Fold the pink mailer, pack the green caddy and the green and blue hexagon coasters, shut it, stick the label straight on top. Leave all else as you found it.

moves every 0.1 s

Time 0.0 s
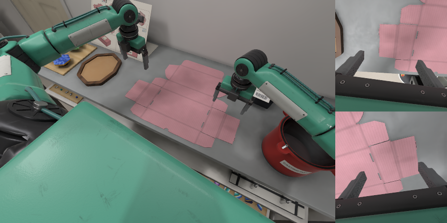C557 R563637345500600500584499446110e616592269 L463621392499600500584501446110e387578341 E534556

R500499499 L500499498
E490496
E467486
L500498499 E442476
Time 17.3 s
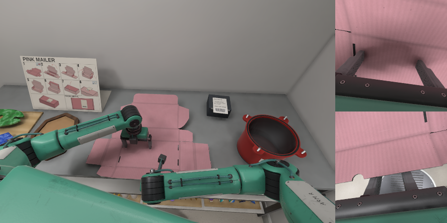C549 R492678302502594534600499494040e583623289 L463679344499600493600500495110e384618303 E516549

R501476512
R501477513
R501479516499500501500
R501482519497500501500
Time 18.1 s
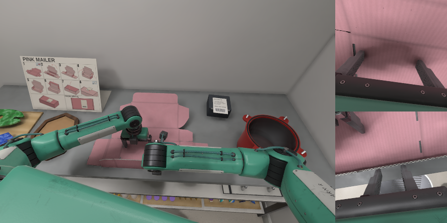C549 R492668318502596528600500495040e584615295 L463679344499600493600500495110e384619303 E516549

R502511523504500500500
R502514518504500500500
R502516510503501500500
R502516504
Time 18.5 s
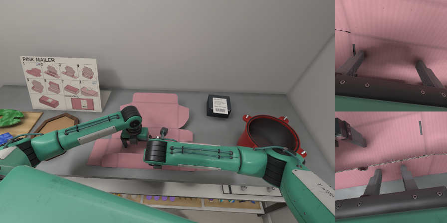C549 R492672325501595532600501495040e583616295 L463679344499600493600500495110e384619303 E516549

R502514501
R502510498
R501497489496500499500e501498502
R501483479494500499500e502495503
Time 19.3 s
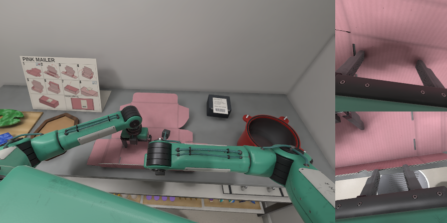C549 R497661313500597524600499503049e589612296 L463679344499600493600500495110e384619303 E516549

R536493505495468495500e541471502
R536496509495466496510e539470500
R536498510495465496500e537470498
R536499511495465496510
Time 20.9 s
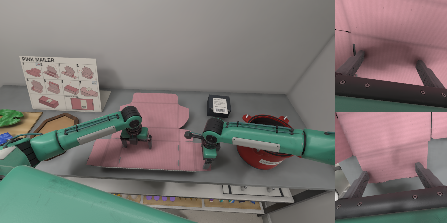C549 R543679331500600500506500600098e620591291 L463679344499600493600500495110e383618302 E516549

R500512500
R500510499500500500503
R500510499500500500503
R500510499500500500503
hold
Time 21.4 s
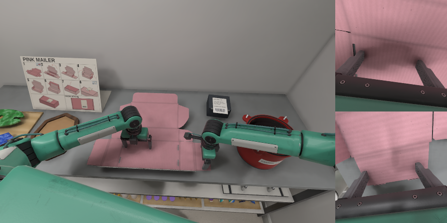C549 R543680332500600500506500600099e619592292 L463679344499600494600500495110e383619303 E516549

hold
L501488502
L502467510498503500485
L504458526500511499500
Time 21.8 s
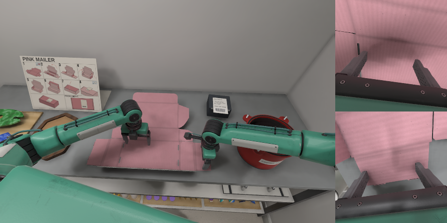C549 R544680332501600500506500600099e620592291 L464671347499600493600500491095e384617305 E516549

L506465536500521499480
L506476542501527499500
L507484544502530498483
L506487545502532498500
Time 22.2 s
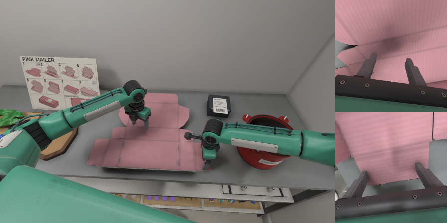C549 R543680332501600500506500600099e619592291 L466661365499600495588498452060e390611315 E516549

L506488545502532499483
L506488545502532499500
L507488545503532498485
L507488546503531498500
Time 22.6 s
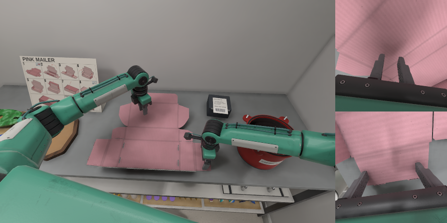C549 R543680331501600500506500600099e619592291 L468656385499600498556498417028e398606325 E516549

L507488548503531499493
L508489551502529499500
L508491553502526499500
L508493553501523500500
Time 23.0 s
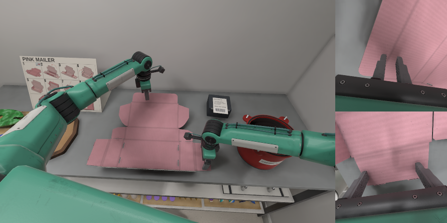C549 R543680331501600500506500600099e619592291 L471652407500600499518499402021e411599335 E516549

L508496552501520500500
L508507547501517500500
L506520538501513500505
L503528522501507501500
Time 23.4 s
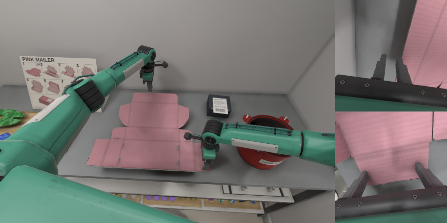C549 R543680331500600500506500600099e619591291 L473657426501600499496499400026e432592342 E516549

L501526506500502501528
L499502493497500501500
L500475485494500500530e489492501
L501461479493500500500e481489502
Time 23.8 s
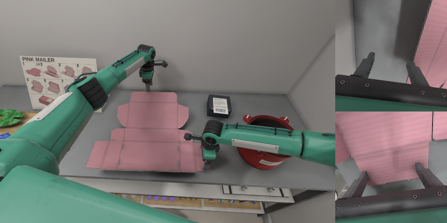C549 R544680331501600500504500600100e620591290 L472653424500600494495494400073e435590343 E516549

L503461472492500500532e481491502
L504463467491499501500
L504467460490499501515
L500469455491499500500
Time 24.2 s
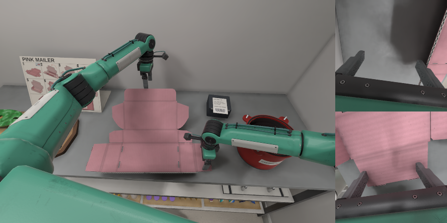C549 R543680331500600500504500600101e619591291 L473637410499598482495482402109e425587343 E516549

L497475450491499500500e468501493
L496490447491499501500e466496493
L496505447491500501500e467494492
L497523452492500501500e475504490
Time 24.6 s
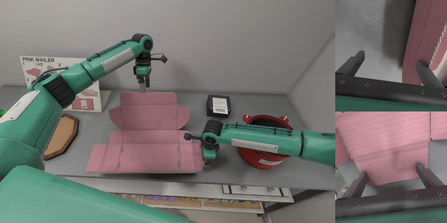C549 R543680331500600500503500600101e619592291 L472632390499595470496470405108e411585340 E516549

L497539460494500501500
L497547474
L498545486
L500527494
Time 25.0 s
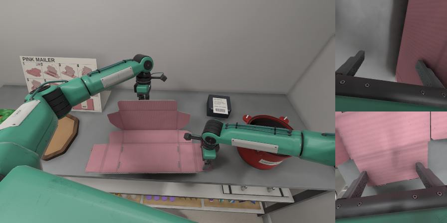C549 R543680331501600500504500600101e620591291 L471650380498594466496466406109e406593336 E516549

L501510498
hold
hold
R500512499 L496517515503497500500
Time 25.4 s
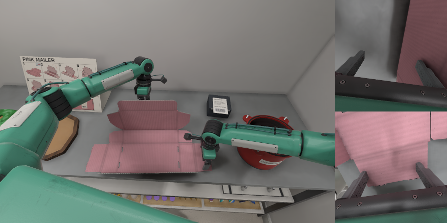C549 R543680331501600500504500600101e619591291 L471652381499594466496466406109e406594335 E516549

R500513499 L493534527506494500500
L494545519506495500500
L497545504507498500500
L499542494512500500500e490514490
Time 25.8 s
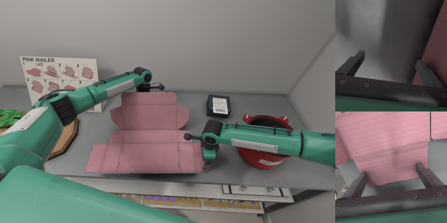C549 R543680331501600500504500600101e619592291 L469670387500597476501476403109e409600334 E516549

L500535491515500500500
L500521484510500500500
L499507478503500500500
L500496474492500500503
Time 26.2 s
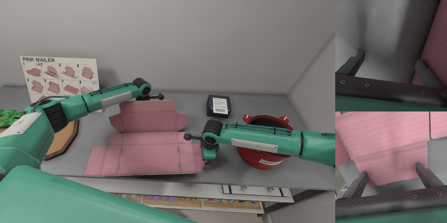C549 R543680331501600500502500600101e619591291 L469676381500599485501485401107e402602329 E516549

L502490471485500500500
L504486470487500500500
L503484473495500500500
L502490469501500500500
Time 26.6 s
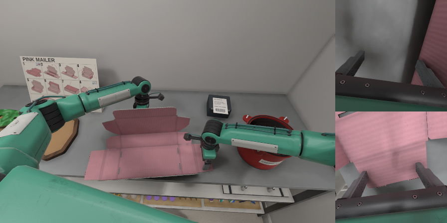C549 R543680331501600500502500600101e619591291 L469669370500596472500472404109e400602328 E516549

L501496465505499500500
L501505465510499500500
R501514500 L502512468513500500500
L502519474512500501500
